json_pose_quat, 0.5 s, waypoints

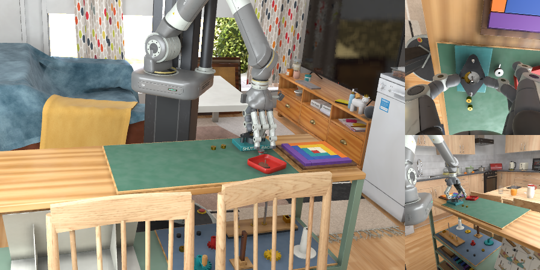R 291 480 898, -1 -1 -100, 81 58 -1, 48, tips 0 -37 160, 30 95 176, 0 34 160, -30 95 176. Base. Camera 1932 751 1494, -90 -26 -35, -29 95 6
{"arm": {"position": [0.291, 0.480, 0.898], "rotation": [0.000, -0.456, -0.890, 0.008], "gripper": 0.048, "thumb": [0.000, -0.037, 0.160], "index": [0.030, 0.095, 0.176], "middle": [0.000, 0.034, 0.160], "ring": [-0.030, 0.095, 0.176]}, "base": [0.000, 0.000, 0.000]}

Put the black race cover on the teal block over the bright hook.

{"arm": {"position": [0.291, 0.480, 0.897], "rotation": [0.001, -0.456, -0.890, 0.001], "gripper": 0.033, "thumb": [0.000, -0.020, 0.153], "middle": [0.000, 0.009, 0.149]}, "base": [0.000, 0.000, 0.001]}
